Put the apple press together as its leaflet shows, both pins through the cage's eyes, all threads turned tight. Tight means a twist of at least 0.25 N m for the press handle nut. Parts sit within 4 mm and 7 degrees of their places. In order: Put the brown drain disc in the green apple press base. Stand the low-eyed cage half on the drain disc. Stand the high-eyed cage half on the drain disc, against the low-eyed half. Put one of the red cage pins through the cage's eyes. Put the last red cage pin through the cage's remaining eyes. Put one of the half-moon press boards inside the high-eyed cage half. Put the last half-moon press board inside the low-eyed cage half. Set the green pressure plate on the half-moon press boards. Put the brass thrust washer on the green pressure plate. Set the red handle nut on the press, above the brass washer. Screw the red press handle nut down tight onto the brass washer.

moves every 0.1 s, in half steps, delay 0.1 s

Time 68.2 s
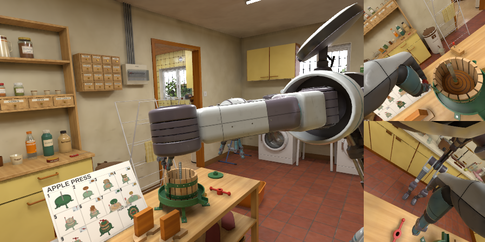C508 R565593560500600500575500434085t522486652i522630653m508554593e643529613 L477594520500600502567501426001t522457653i524426655m509444579e495525384

L500512500
L500510500
L500510500
L500512500
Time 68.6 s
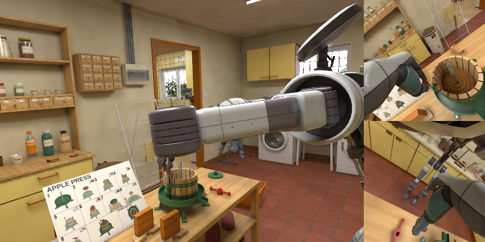C508 R565593560500600500575500434085t522486652i522630653m508554593e643529613 L477597520500600502567501426001t522457653i524426655m509444579e495526384

L500512500
L498512500
L498512500
L500512500
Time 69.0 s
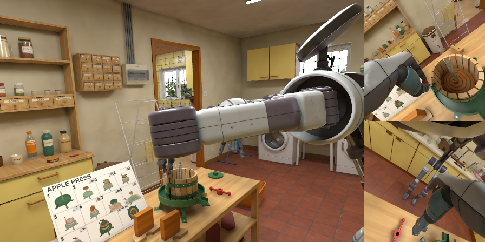C508 R565593560500600500575500434085t522486652i522630653m508554593e643529613 L477599520500600502567501426001t522457653i524426655m509444579e495526384

L502510500
L500512500e498494504
L500512500e498494504
L500510502
